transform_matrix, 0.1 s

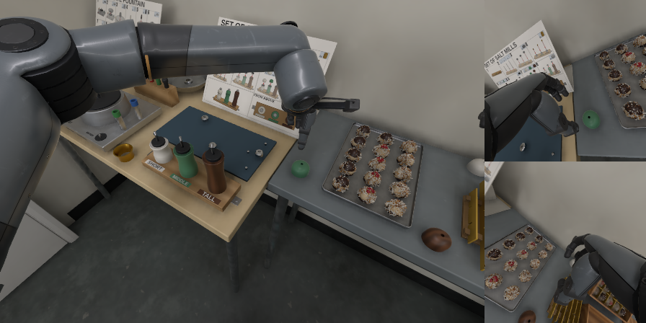R 440 -459 1104, 0 -1 -100, 87 -48 1, 29, tips 17 15 108, 27 77 109, 6 44 74, -13 40 67. L 563 -152 1007, -3 -9 -100, -98 21 1, 59, tips 17 -9 124, 27 -85 125, 6 -85 124, -13 -40 67. Base. Head 0 49. Camera 128 -1 1393, 66 0 -75, 0 -100 0
right matrix: 0.484 0.875 0.004 0.440 0.875 -0.484 -0.007 -0.459 -0.004 0.007 -1.000 1.104; gripper: 0.029; thumb: 0.017 0.015 0.108; index: 0.027 0.077 0.109; middle: 0.006 0.044 0.074; ring: -0.013 0.040 0.067
left matrix: -0.210 -0.977 -0.028 0.563 -0.973 0.212 -0.093 -0.152 0.096 0.008 -0.995 1.007; gripper: 0.059; thumb: 0.017 -0.009 0.124; index: 0.027 -0.085 0.125; middle: 0.006 -0.085 0.124; ring: -0.013 -0.040 0.067
base: 0.000 0.000 0.000
head: 0.000 0.849

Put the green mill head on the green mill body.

right matrix: 0.484 0.875 0.004 0.440 0.875 -0.484 -0.007 -0.458 -0.004 0.007 -1.000 1.105; thumb: 0.017 0.014 0.108; index: 0.027 0.078 0.109
left matrix: -0.210 -0.977 -0.021 0.564 -0.972 0.211 -0.100 -0.159 0.102 0.000 -0.995 0.966; gripper: 0.060; thumb: 0.017 -0.008 0.124; index: 0.027 -0.084 0.125; middle: 0.006 -0.085 0.125
